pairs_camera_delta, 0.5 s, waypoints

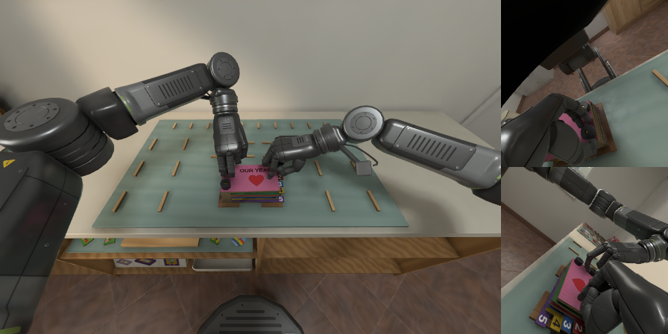R 56 22 442, -37 62 70, -93 -24 -28, 0, tips 21 44 80, 17 50 125, 6 43 74, -10 40 66, -22 39 60. L -65 -2 456, -1 66 75, -19 -74 65, 29, tips 19 -25 124, 24 -70 126, 5 -68 125, -10 -40 59, -21 -40 53. Base. Head 0 36. Camera 421, 0 -66 -75

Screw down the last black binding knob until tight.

R: position x=+0 y=+12 z=+13 rotation rx=-0.4 ry=+1.0 rz=-1.0 thumb thumb_x=+0 thumb_y=+0 thumb_z=+0 index index_x=-1 index_y=+3 index_z=+0 middle middle_x=+0 middle_y=+0 middle_z=+1 little little_x=+0 little_y=+0 little_z=+0 | L: position x=+1 y=-1 z=+0 rotation rx=+0.0 ry=-29.8 rz=-34.5 grip=+2 thumb thumb_x=-3 thumb_y=+1 thumb_z=+0 index index_x=+0 index_y=+0 index_z=-1 middle middle_x=+0 middle_y=-2 middle_z=+0 ring ring_x=+0 ring_y=+1 ring_z=+5 little little_x=+0 little_y=+1 little_z=+6 | base forward=+0 left=+0 turn_left=+0.0
